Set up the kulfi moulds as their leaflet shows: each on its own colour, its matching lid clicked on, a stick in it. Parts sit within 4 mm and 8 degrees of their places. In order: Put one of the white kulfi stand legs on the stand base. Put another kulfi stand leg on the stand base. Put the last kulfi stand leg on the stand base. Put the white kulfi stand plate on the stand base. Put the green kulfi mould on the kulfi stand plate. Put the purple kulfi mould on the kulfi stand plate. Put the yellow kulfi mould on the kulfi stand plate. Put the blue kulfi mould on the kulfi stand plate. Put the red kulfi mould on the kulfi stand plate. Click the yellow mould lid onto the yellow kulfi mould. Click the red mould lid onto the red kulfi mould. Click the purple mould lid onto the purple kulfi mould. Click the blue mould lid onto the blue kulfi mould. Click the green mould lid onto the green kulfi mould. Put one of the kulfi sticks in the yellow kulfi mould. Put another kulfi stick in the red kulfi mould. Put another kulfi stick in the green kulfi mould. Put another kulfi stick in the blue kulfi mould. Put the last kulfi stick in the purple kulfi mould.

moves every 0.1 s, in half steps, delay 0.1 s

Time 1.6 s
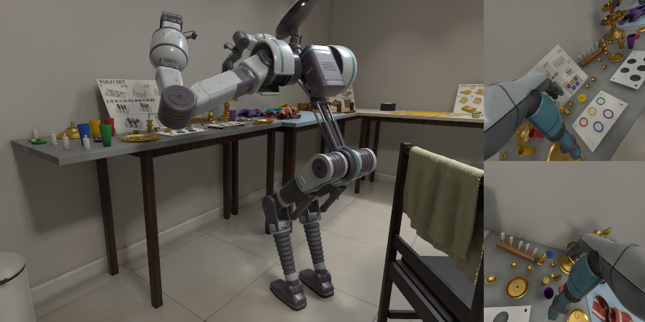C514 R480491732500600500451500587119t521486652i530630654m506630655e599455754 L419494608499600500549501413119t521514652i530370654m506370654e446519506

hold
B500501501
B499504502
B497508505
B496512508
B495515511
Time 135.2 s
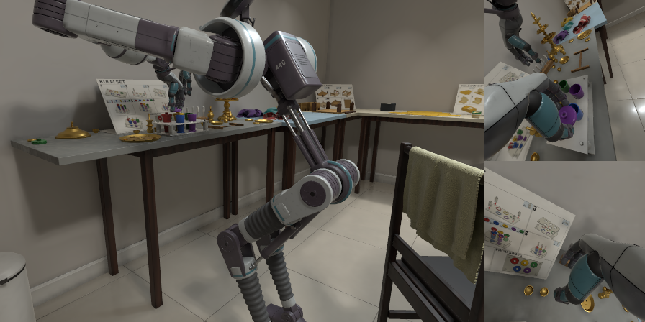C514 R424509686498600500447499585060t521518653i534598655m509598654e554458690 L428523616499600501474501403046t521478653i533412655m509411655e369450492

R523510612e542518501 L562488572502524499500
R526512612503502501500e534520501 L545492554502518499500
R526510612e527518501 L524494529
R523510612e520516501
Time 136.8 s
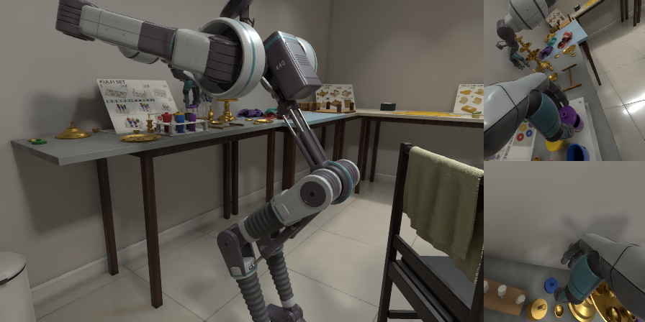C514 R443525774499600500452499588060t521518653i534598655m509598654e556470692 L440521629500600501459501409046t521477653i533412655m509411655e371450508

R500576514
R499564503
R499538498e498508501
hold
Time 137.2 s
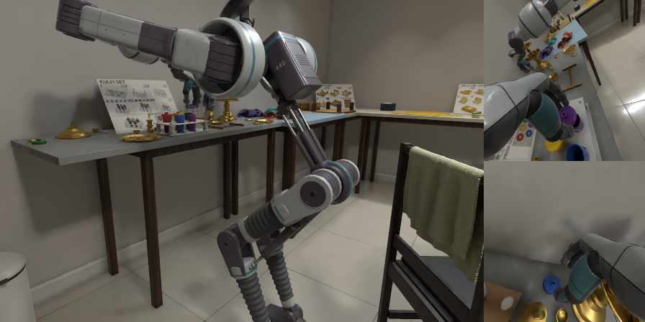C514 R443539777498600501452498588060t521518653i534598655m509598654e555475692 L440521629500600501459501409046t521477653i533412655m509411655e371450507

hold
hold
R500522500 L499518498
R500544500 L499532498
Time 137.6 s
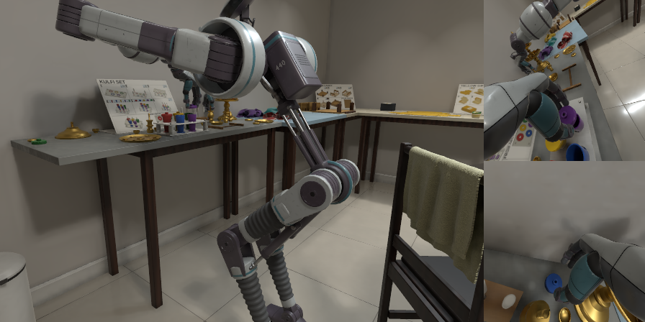C514 R443540777498600501452498588060t521518653i534598655m509598654e555475692 L440521629500600501459501409046t521477653i533412655m509411655e370450508

R500558500 L500536500499500498500
R497554499t500502500i500498500m500499500 L498526501
R500544500t500506500i500495500m500495500 L500522500
R502532499t500509500i500492500m500492500 L502518499
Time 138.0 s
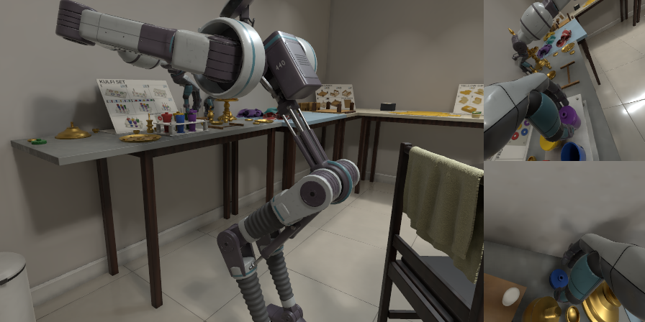C514 R443551777498600501452498588059t521518653i534598655m509598654e554480693 L439528629501600501459501409046t521477653i533412655m509411655e370454508

R500516500t500510500i500490500m500489500 L502516499t499494499i500501500m500503499
Rt500503500i500499500m501500500 L500516500
Rt500505500i500499500m500501500
hold
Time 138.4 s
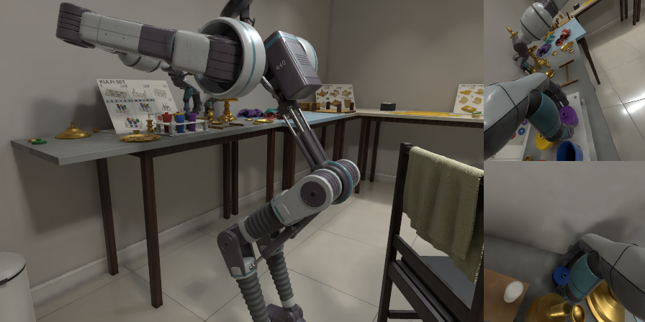C514 R443553777498600501452498588048t521523653i534591655m509591654e553480693 L440530629501600501459502409046t521477653i533411655m509411655e369456509

R498506501t501507499i500497499m500498499e502492499
R499504503
R499498503m500498500
R498492501
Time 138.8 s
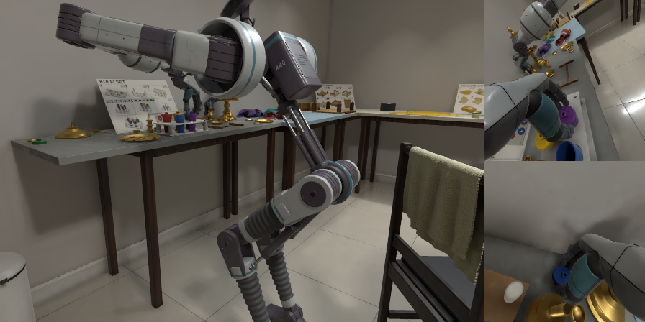C514 R443553777498600501452499588046t521525653i534591654m509591654e553479693 L440530629501600501459502409046t521477653i533411655m509411655e369456509

R498484501t500504500i499497500
R500478500
R500474500
R500474500
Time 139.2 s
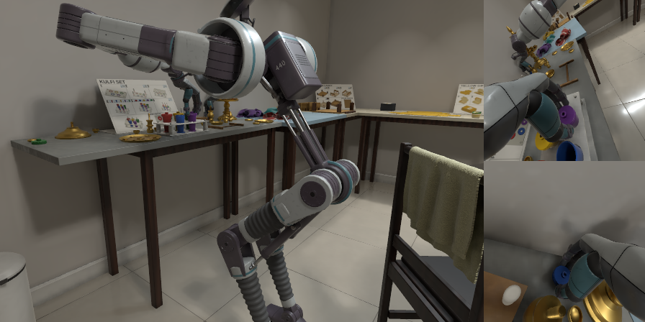C514 R443549777498600501452498588046t521525653i533592655m509591654e554478693 L440531629501600501459502409046t521477653i533411655m509411655e369456509

R500482500
hold
hold
hold
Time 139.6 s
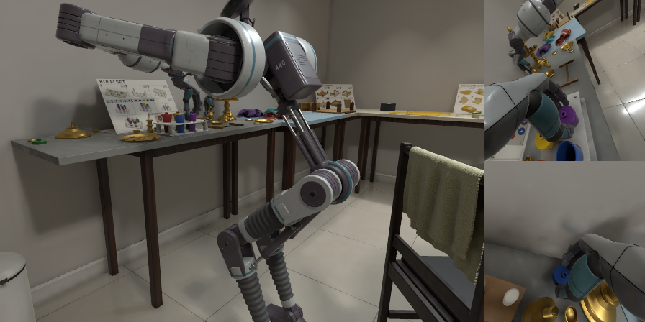C514 R443546777498600501452498588046t521525653i533591655m509591654e554477693 L440531629501600501459502409046t521477653i533412655m509411655e369456509

hold
Lt501492499i500503499m499505498
Lt502483497i500507498m499509497
Lt503473494i499512498m499514496
Lt503469493i499513498m500515496
hold
L500506500i498514497m500515495
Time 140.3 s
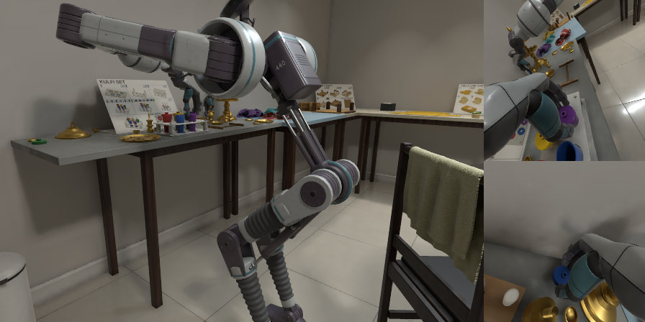C514 R443546777498600501452498588046t521525653i533591655m509591654e554477693 L440531629501600501459501409043t521475653i534413655m509411655e369456509

L500508500
L500512500m499516495
L499516498
R498502501 L499520498
L497524499
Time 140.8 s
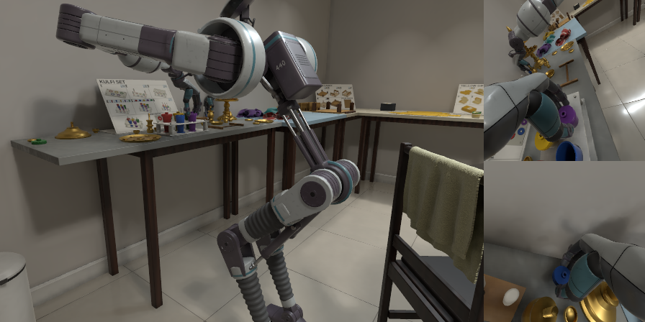C514 R444546777498600501452498588046t521525653i533591655m509591654e554477693 L440531629501600502459502409043t521476653i534413655m509411654e369456509

L498526501
hold
L497524499e499504503
Le501504504
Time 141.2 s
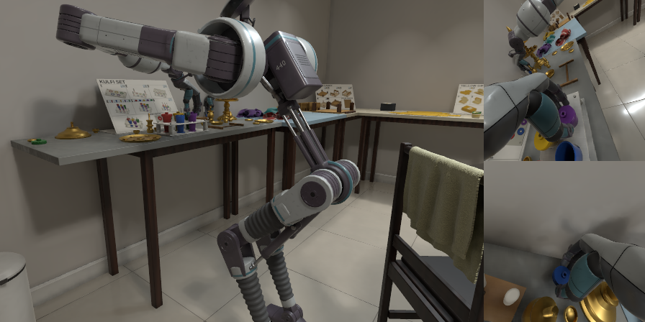C514 R443546777498600501452498588046t521525653i533591655m509591654e554477693 L440531629501600502459502409043t521476653i534413655m509412654e369456509

L499514498
L499504498
L498504501
L498504501
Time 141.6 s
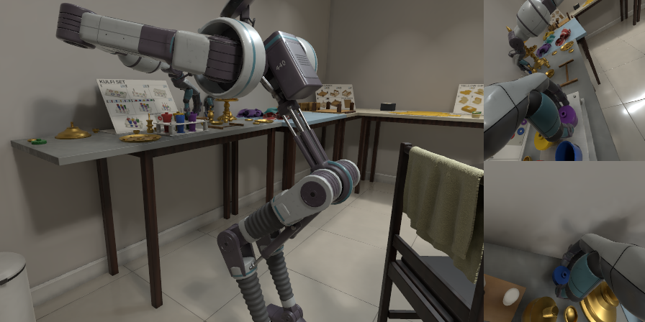C514 R443546777498600501452498588046t521525653i533591655m509591654e554477693 L440531629501600501459502409043t521476653i534413655m508412654e369456509

hold
hold
R500470500 Lt502477496i499510498m500511497
R500438500 L500502500t500492499i500504499m500504499
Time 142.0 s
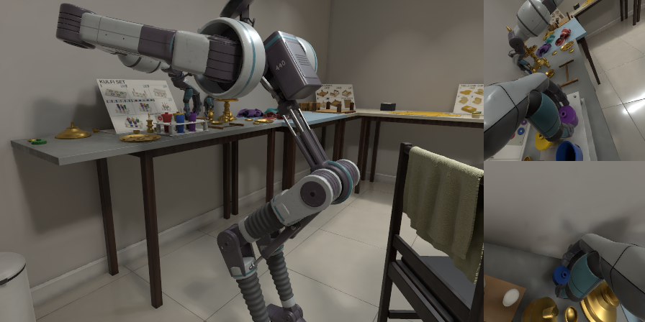C514 R443546777498600501452498588046t521525653i533591655m509591654e554477693 L440531629501600501459502409043t521476653i534413655m508412654e369456509

R498406494e504464499 L499502498t500501500i500499500m500499500
R498398482e509456499
R495404456500496500500 Li500499500m500499500
R491424429499490498500 Lt501500500i500499500m500499500
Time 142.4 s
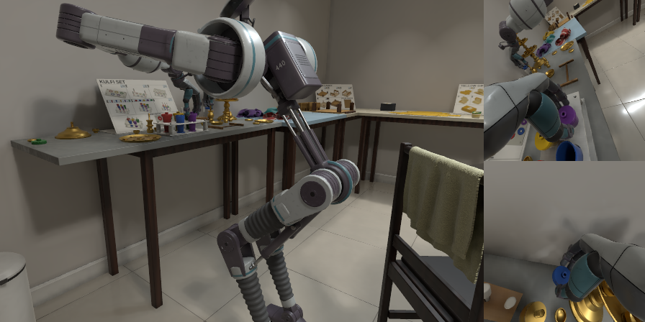C514 R443527775498600502452498588046t521525653i533591655m509591654e558469692 L440531629501600501459501409047t521478653i534411655m509410655e369456509

R490450408499478498500 Lt500502500i500497500m500497500
R488470398499468498500 L500498500t500506500i499491500m500493500
R488488395499462498500e544498495 L500476500i499491500e504484499
R489494400497460499500e539498494 L497450499t500501500i500497500m500499500e504470488
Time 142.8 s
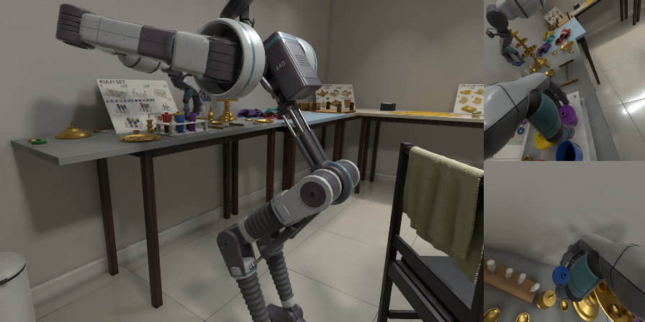C514 R441517756498600502438497578046t521525653i533591655m509591654e567468691 L440531629501600501459501409055t521481653i534406655m509405655e369455508

R490498406497460499500e533502495 L479432490t500501500i500498500m500498500e503472472
R491502410497460499500e528508496 L456436477500498500500e499484451
R489502414497460499500e524506496 L427460462500496500500t500501500e493500428
R490504416497460499500e519506497 L406492449500494500500t500499500e490518413
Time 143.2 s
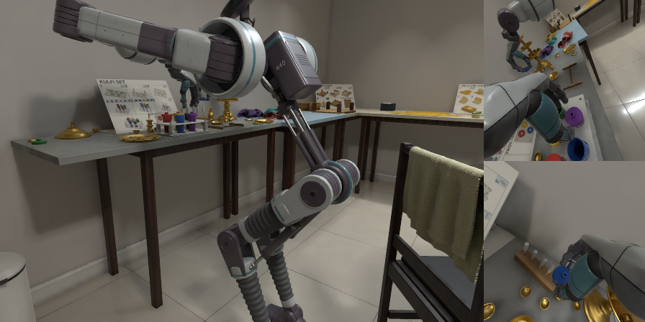C514 R439517736498600502418497557046t521525653i533591655m509591654e573469690 L434518626501600501460502408060t521483653i534402655m509402655e369451499

R489502418497460499500 L399510445499492498500t500499500e490526406
R490502423497460499500 L399514445499490498500e495528412
R491500425498462501500 L400512446500490500500e499528415
R492502426498462501500 L399512445498490501500e502526420
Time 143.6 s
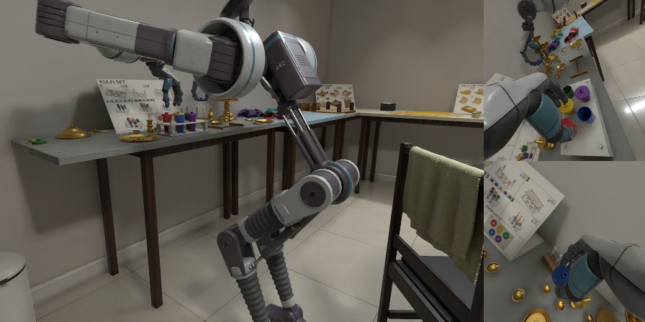C514 R437517720498600501405498532046t521525653i533591655m509591654e576469689 L413519615501600502465502406060t521482653i534402655m509402655e368457479

R492504426497460499500 L399514445498490501500e504528423
R489502426497460499500 L399512445498488501500e508524428
R491504425499460498500 L399514445498488501500e510520431
R490502427499460498500 L399512445500488500500e512518435
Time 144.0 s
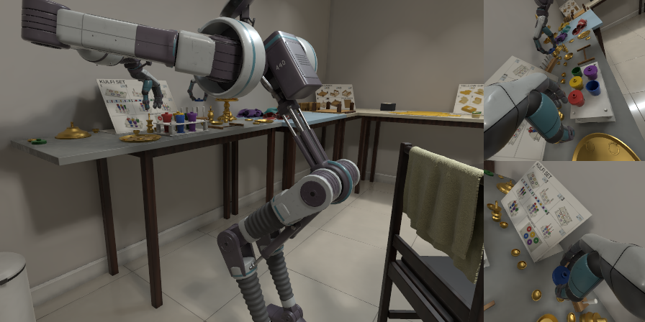C514 R436517704498600501400498505046t521525653i533591655m509591654e575470689 L392522604501600502473502404060t521482653i534402655m509402655e369463464

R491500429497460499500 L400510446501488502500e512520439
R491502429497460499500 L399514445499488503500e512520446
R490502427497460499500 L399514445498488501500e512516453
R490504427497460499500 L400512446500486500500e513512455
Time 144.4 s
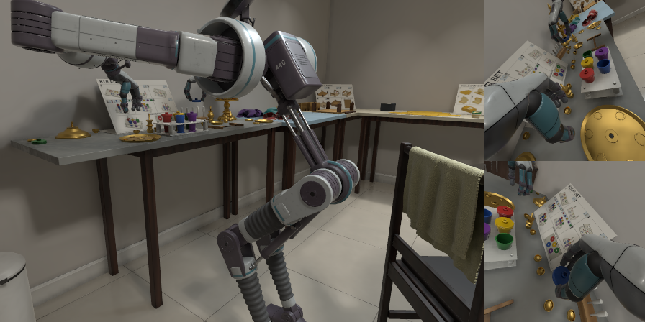C514 R435517690498600501403498477046t521525653i533591655m509591654e572470690 L371524593501600502481502402060t521482653i534402655m509402655e372467452

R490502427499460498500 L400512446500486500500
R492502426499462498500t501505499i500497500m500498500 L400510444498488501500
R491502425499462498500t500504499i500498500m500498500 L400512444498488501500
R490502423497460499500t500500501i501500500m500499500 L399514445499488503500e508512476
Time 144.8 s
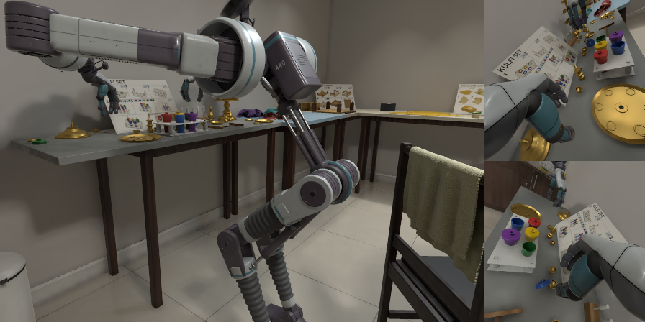C514 R433517675498600501413499451039t522529653i533588654m509590654e566471691 L350526581501600502490502401060t521482653i534402655m509402655e374471445

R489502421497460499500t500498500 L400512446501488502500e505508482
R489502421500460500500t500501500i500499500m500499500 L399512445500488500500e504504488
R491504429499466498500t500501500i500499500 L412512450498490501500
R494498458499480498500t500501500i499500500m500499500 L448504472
